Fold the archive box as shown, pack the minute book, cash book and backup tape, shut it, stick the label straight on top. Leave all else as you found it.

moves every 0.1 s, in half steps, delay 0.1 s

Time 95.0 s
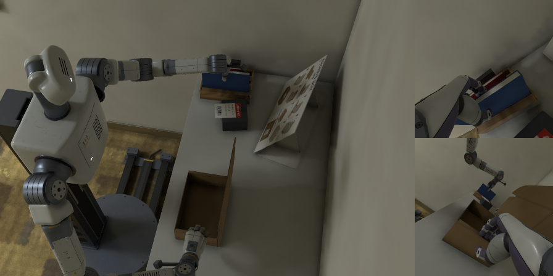C558 R473923406510590542518457588026t515526624i521566625m504568625r488567622l472569609e390875352 L508906585500600500483500402024t515474624i524434625m506434625r490460566l478461560e422873568

Ri500501500 Lt500496500i500505500m500505500
Rm500492499 Lt500496500i500505500m500505500
Ri499502500 Lt500496500i500505500m500505500
Lt500496500i500501500m500501500
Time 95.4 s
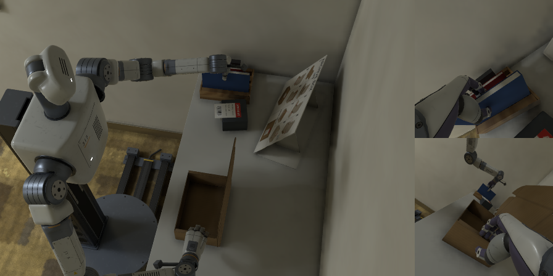C558 R473923406510590542518457588026t515526624i521567625m504568625r488567622l472569609e390875352 L508906585500600500483500402014t516469624i524440626m506440626r490460566l478461560e422873568

Ri500501500m500493499 Lt500498499i500502499m500502499
Ri500499500 Lt500490497i499505498m500505497r500499498l501500499
Rm500495500 Lt501483494i498510497m500509496r500500497l501500497
Ri500499500 Lt502479492i498511496m499510495r500500497
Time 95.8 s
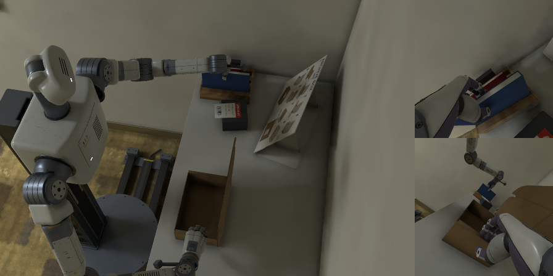C558 R473923406510590542518457588025t515526624i521568625m504565624r488567622l472569609e390875352 L508906585500600500483500402011t515467624i524441625m506441625r490460565l479461559e422873568

Rm500496501 Lt502480493r500500497l501500497
Lm499510496r500500497
Rm500497501 Lr500500497l501499498
Lt502480493r500500497l500500498
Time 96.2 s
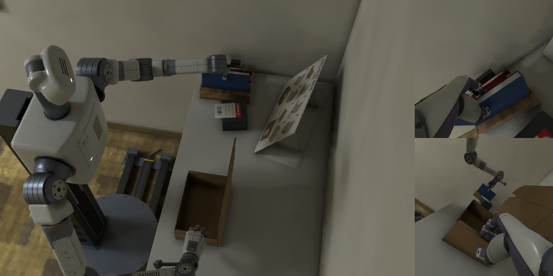C558 R473923406510590542518457588025t515526624i521567625m504566625r488567622l472569609e390875352 L508906585500600500483500402010t515467624i523442625m506442625r490460561l479461555e422873568

Rm500497501
Rm500498501 Lr500499497l500500498
hold
hold
Rm499498501 L503482499r499499499l500499499
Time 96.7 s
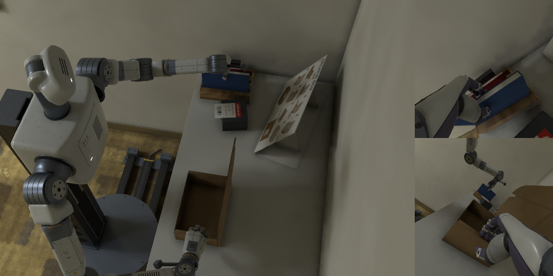C558 R473923406510590542518457588025t515526624i521567625m504566625r488567622l472569609e390875352 L508906585500600500483500402010t515467624i523442625m506442625r490459558l479460553e422873568

L503462499
Rm499499502 L504434499
L503414497r500499499l500499499
L503404497
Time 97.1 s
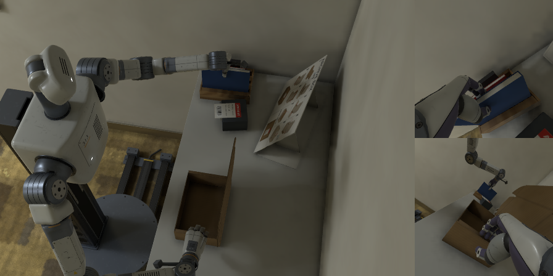C558 R473923406510590542518457589027t515526624i521567625m504568626r488567622l472569609e390875352 L508897585500600500483500402010t515467624i523442625m506442625r490459557l478459552e424870570

L502406494500502500500
Rm500496500 L497418478500508500500e516474516
Rm500495500 L492432455501516498500e503462533
L487458428503526499500e492466535
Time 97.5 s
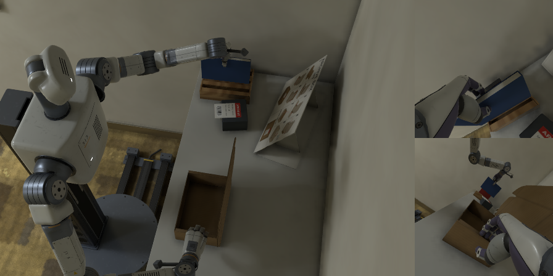C558 R473923406510590542518457589027t515526624i521567625m504569626r488567622l472569609e390875352 L507879582501600500479501402010t515467624i523442625m506442625r490458556l478459551e428864574

Rm500495500 L482484407503534499500e486484523
Rm500495499 L479500395500538500500e487500508
Rm500494499 L480500393500538500500e493502502
L481500396501536498500e499506496
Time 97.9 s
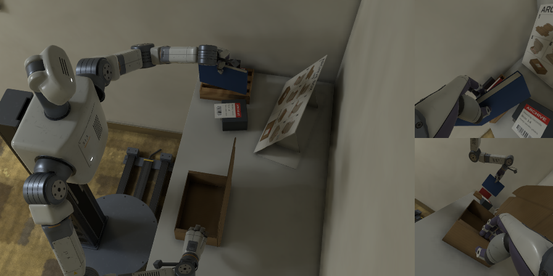C558 R473923406510590542518457588027t515526624i521567625m504569626r488567622l472569609e390875352 L504875566502600502459502409010t515467624i523442625m506442625r490458556l478459551e426862577

L479500395501538498500e503510491
Rm500493499 L479500395501538498500e509512486
L479498395501538498500e514510484
L480498393501538498500e518512479
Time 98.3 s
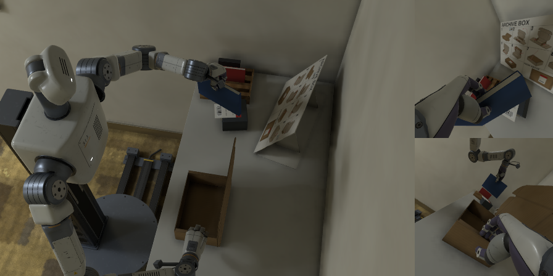C558 R473923406509590542518457588027t515526624i521567625m504569626r488567622l472569609e390875352 L499875545504600502436504423010t515467624i523442625m506442625r490458556l478459551e426863576

L480498393501538498500e522514474
Rm500492499 L479500395500538500500e526516469
Ri501501500 L480500393500538500500e529518466
L480502393501536498500
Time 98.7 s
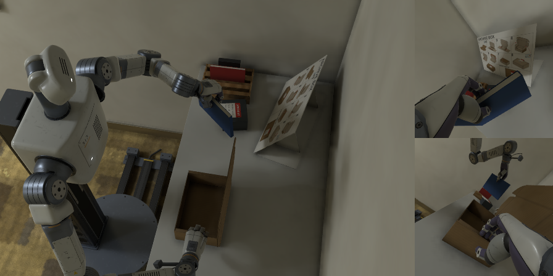C558 R473923406509590542518457588027t515526624i521567625m504569625r488567622l472569609e390875352 L494875521506600502416506446010t515467624i523442625m506442625r490458556l478459551e432867568

Rm500492499 L480504393500534494500
L479508391500534494500
Ri499500500 L479512391501532492500
L481516392501530490500
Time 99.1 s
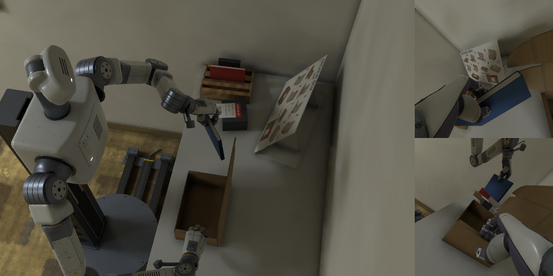C558 R473923406510590542518457588026t515526624i522568625m504566625r488567622l472569609e390875352 L490876501510600501407509466010t515467624i523442625m506442625r490458556l478459551e436871560

L481520392501528490500e521520446
L483520392501528490500
Rm500496501 L482520394500528487500
L481520392500528487500
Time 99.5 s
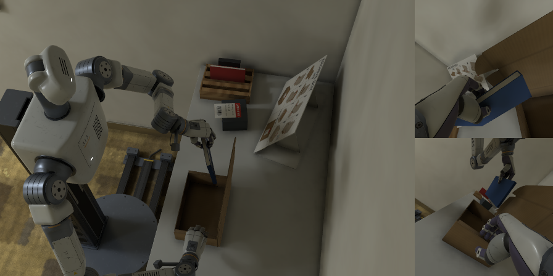C558 R473923406510590542518457589026t515526624i521568625m504566624r488567622l472569609e390875352 L485881476518598500402518489010t515467624i523442625m506442625r490458556l478459551e441876545

L479522391502528488500
Rm500497501 L480520393502528488500e512512443
L481520398500526489500e510508446
Rm499497501 L487516417499522491500e507506456
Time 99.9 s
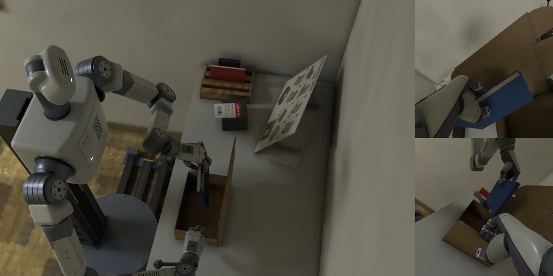C558 R473923406510590542518457589026t515526624i521568625m504566625r488567622l472569609e390875352 L481884456526597497404526506010t515467624i523442625m506442625r490458556l478459551e443879535

Rm499498501 L490512437500516494500e505504468
L495506466
hold
L503500499500502500500
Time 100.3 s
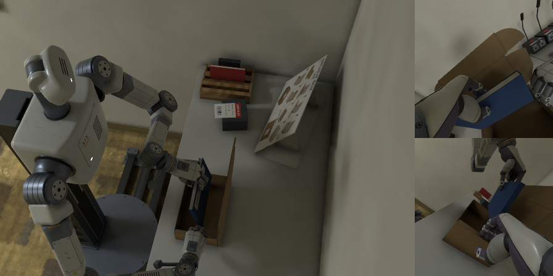C558 R473923406510590542518457589026t515526624i521568625m504567625r488567622l472569609e390875352 L478887443530595494406531517010t515467624i524442625m506442625r490458556l478459551e444880527

Rm500498501
hold
hold
Rm500496501 L504514499498500493500
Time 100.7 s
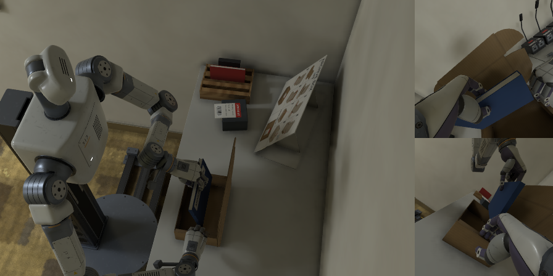C558 R473923406510590542518457589027t515526624i521568625m504569625r488567622l472569609e390875352 L479887443530595494407531518010t515467624i524442625m506442625r490458556l478459551e444880528

L508534501495500483500
L511556500494500475500
Rm500494500 L513570498493500470500
L511578498493502466500e471512528
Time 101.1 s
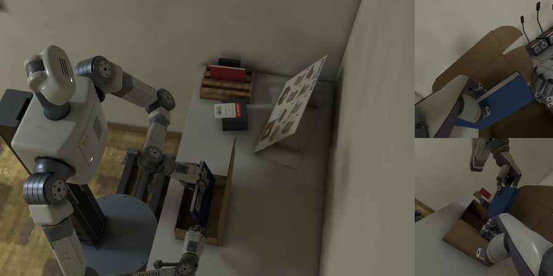C558 R473923406510590542518457588027t515526624i521568625m504569626r488567622l472569609e390875352 L480893443540591492410541517010t515467624i524442625m506442625r490458556l478459551e440881532

Rm500494500 L509578499493502466500e476510521
L504572499493502470500e475512510
Rm500493499 L500566500494500475500e476514502
L498556499495500477500e479512495
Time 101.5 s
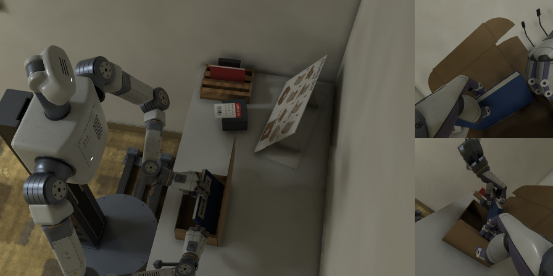C558 R473923406510590542518457588027t515526624i521568625m504569626r488567622l472569609e390875352 L482909442560579487422561516010t515467624i524442625m506442625r490458556l478459551e435884536

L496546499496500482500e484510492
Rm500493499 L496534501496500486500
L496524501t502484495i499507498m500507497r500499500
Rm500493499 L496516499502498511500t501495498i500502499m500502499
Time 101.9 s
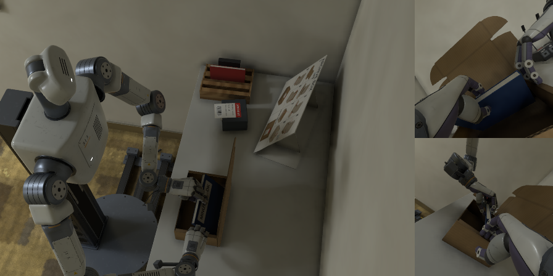C558 R473923406510590542518457588027t515526624i521568625m504568626r488567622l472569609e390875352 L482919442570570485431571514010t515467624i524442625m506442625r490458556l478459551e431886535

L498514499507498530500t500501500i500499500m500499500r500501500
L498510499508498532500t500503500i500497500m500496500r500501500
Rm499493500 L498506499506500525500t500499500i500498500m500498500
L498506499505500523500t500501500i500497500m500497500
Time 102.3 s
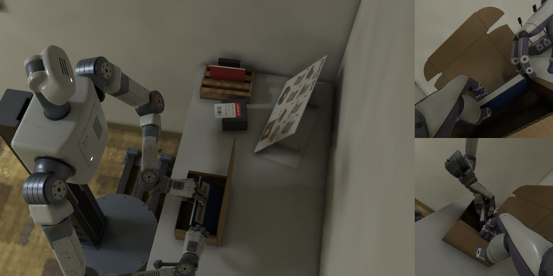C558 R473923406510590542518457588026t515526624i521568625m504567625r488567622l472569609e390875352 L480922443558581488421559515016t515471625i524440625m506440625r490458556l478459551e430887535

L500506500503500520500t500504499i500493500m500493500r500500501l500500501
Rm500495500 L500506500504500518500t500509499i500490500m500490500r500500503l500501503e513494500
Rm500496500 L498506499506502519500t500506499i500494500m500494500r500501503
L498508499505502521500t500509500i500492500m500493500r500501507l501502505
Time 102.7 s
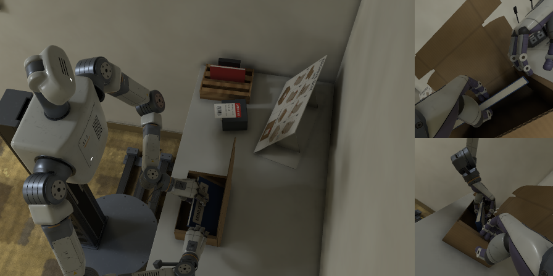C558 R473923406510590542518457588025t515526624i521568625m503565625r488567622l472569609e390875352 L479923443547588490414548516028t515476624i524434625m506433625r490458557l478459552e431886535

Rm500497501 L496510499503500520500t500508500i500493500m500493500r500501505l501500503
Rm501498501 L497510501503500520500t500508500i500493500m500493500r500500504l500500503
L498510499503500520500t500507500i500494500m500494500r500500502l500500502
Rm500498501 L498512499505500521500m500496500r500500502
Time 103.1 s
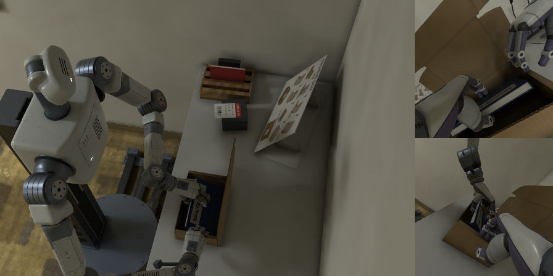C558 R473923406510590542518457589025t515526624i521568625m504565625r488567622l472569609e390875352 L477925443534594493408535518048t515488624i524425625m506425625r490460564l478460557e433885535

Rm500498501 L496514499506500519500t500504500i500495500m500495500l501500502
L496514501504500518500t500501500r500500501
L495516502503500520500t500501500i500495500m500495500l500500501
Rm500498502 L493520502505502521500m500497500
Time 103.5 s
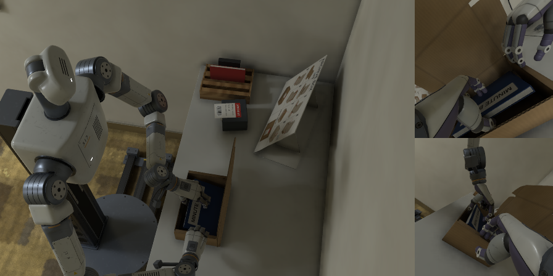C558 R473923406510590542518457589026t515526624i521568625m504567625r488567622l472569609e390875352 L476927443521598496404522519060t515494624i524419625m506419625r490460566l479460559e434885534

L493514502504502518500t500501500e510494497
L496482501502500511500e515492499
L499448502501502503500t500502500e518490504
L504428508498506493500e517486517
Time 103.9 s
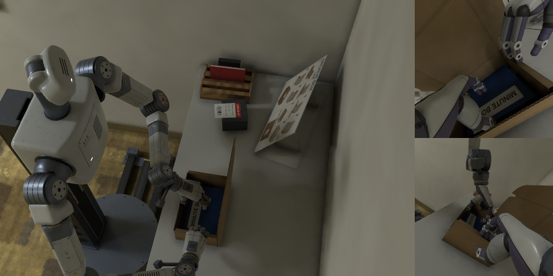C558 R473923406510590542518457588027t515526624i521568625m504569626r488567622l472569609e390875352 L474928444509600498402509520061t515492624i524416625m506416625r490460566l478461559e436884533

Rm499495499 L509428516495510483500t500499500e515482531
L510434520493514478500t500497500e510480544
Rm499494499 L509446522493516476500e506478549
L510458520495512479500
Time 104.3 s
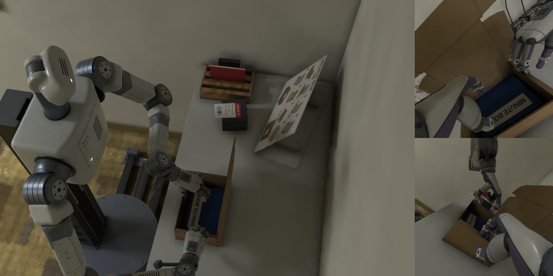C558 R473923406510590542518457588027t515526624i521568625m504569626r488567622l472569609e390875352 L475912447520598493406521527061t515492624i524416625m506416625r490460566l478461559e439880542

Rm500494499 L507470515497510484500
L504484506
Rm500493499 L504496501499502497500
hold
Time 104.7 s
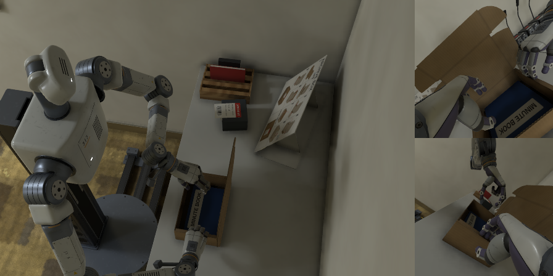C558 R473923406510590542518457588027t515526624i521568625m504568625r488567622l472569609e390875352 L476906450529595490410531532060t515491624i524416625m506416625r490460566l478461559e439878546

hold
L515498548499484504500t500494500i500506500m500506500
Rm501494500 L527494598497466508500t500498500i500501500m500501500e481482561
L532490626495458507500t500491499i500505500m500504499r500500499l501500499e477472577
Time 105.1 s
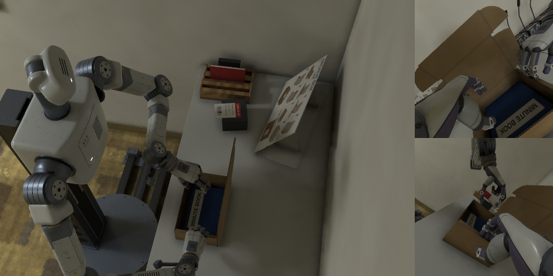C558 R473923406510590542518457588027t515526624i521568625m504568625r488567622l472569609e390875352 L478906456529595491408530525054t515488624i524419625m506419625r490460566l478461559e437876552

L530490625495458507500t500496500i500505500m500505500r500500501l501500500e476468574
Rm500494500 L531490623497458508500t500496500m500505500e476464570
L532492621497458509500t500497500i500505500m500504500r500500501e476458568
L532492621497460508500t500496500i500504500m500504500e478454564
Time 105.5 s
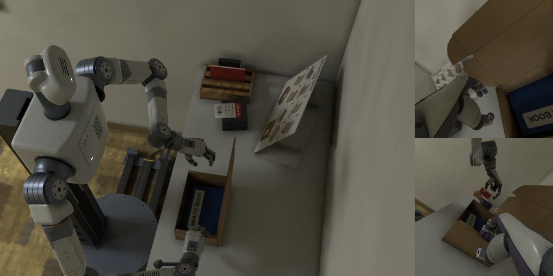C558 R473923406510590542518457588026t515526624i521568625m504567625r488567622l472569609e390875352 L483904479526596495403526499045t515483624i524423625m506423625r490460566l479461559e433871564

L532492621497460508500e476452562
Rm500496501 L532494626497458508500t500494500i500503500m500503500r500500499e477448560
L533496624497458508500t500499500i500501500m500501500e479446554
L534496622497458508500t500494499i500503499m500504499e480444550
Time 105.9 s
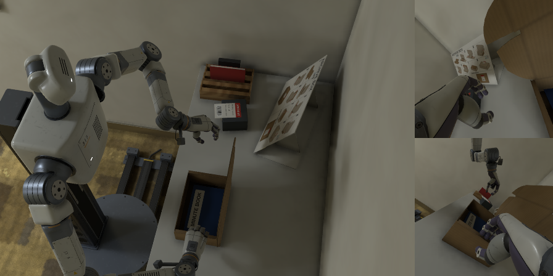C558 R473923406510590542518457588026t515526624i521568625m504566625r488567622l472569609e390875352 L490902509521598500408520467035t516478624i524428625m506427625r490460566l479461559e427857580

L534496622495458507500t499502500i500499500m500499500e482440545
L531498623497458508500m500499500
Rm499496500 L532498626497458508500
L533498624497458509500
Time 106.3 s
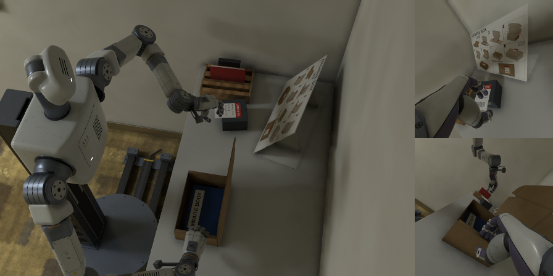C558 R473923406510590542518457588026t515526624i521568625m504567625r488567622l472569609e390875352 L496901535515599502421514440036t515479624i524428625m506427625r490460566l479461559e423845589

L533496624495458507500
Rm500497501 L534496626497458508500
L533498624497460508500
L534498622497460508500
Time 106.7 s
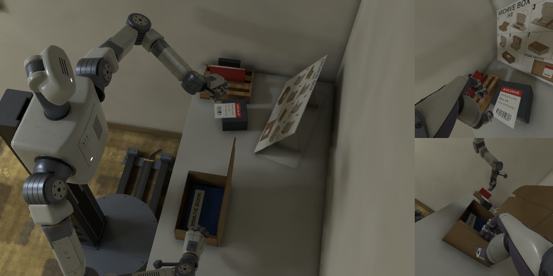C558 R473923406510590542518457588026t515526624i521568625m504567625r488567622l472569609e390875352 L501900558510599503439508421037t515479624i524427625m506427625r490460566l479461559e421838592

L531498623497460508500e508482503
L533498624497458508500
Rm500496500 L532496619497460508500
L526500596496468505500
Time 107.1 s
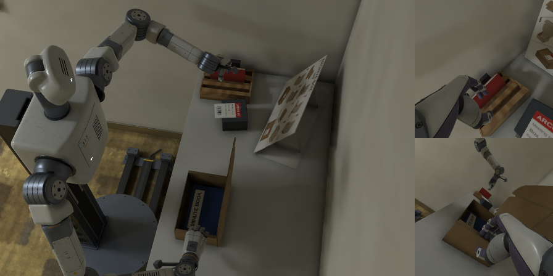C558 R473923406510590542518457588027t515526624i521568625m504568626r488567622l472569609e390875352 L507899584504600502465503406037t515479624i524427625m506427625r490460566l479461559e422835593

L519500572499476504500
L510500537501488503500
Rm500495499
hold
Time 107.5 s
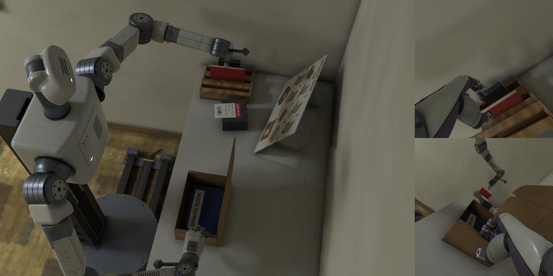C558 R473923406510590542518457588027t515526624i521568625m504568626r488567622l472569609e390875352 L511899600500600500482500402037t515479624i524427625m506427625r490460566l479461559e425837591

L503502497500500500500
hold
Rm500495500
Ri500499500
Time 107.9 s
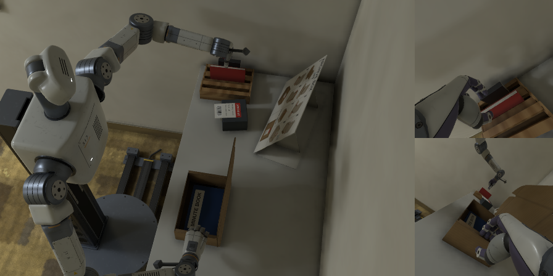C558 R473923406510590542518457588027t515526624i521568625m504568625r488567622l472569609e390875352 L511899600500600500482500402037t515479624i524427625m506427625r490460566l479461559e425838591

hold
hold
Rm500494500
Ri501499500 L504500499
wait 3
L503516497
L503532497
Ri499500500 L501552498
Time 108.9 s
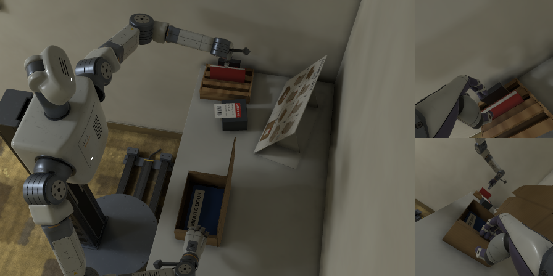C558 R473923406510590542518457588026t515526624i522567625m504567625r488567622l472569609e390875352 L511900600501600500482500402037t515479624i524427625m506427625r490460566l479461559e426838590

L502562501
L503564499
L503554499
Rm500495501 L503538499
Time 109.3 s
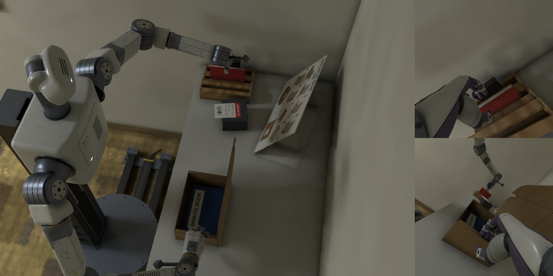C558 R473923406510590542518457588026t515526624i521567625m504567625r488567622l472569609e390875352 L511913600500600500482500402037t515479624i524427625m506427625r490460566l479461559e426845587

L503524499
hold
hold
hold
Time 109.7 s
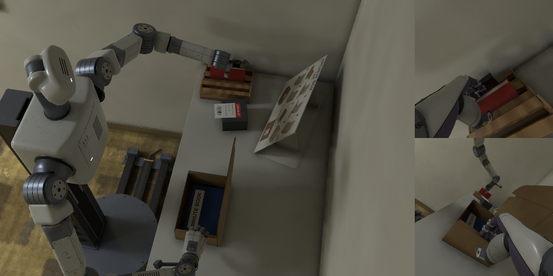C558 R473923406510590542518457588026t515526624i521567625m504568626r488567622l472569609e390875352 L511917600500600500482500402037t515479624i524427625m506427625r490460566l479461559e427847586

Rm500494499 L503502499t500495500i500504500m500504500
hold
Li500504500m500504500
Lt500497500i500504500m500504500
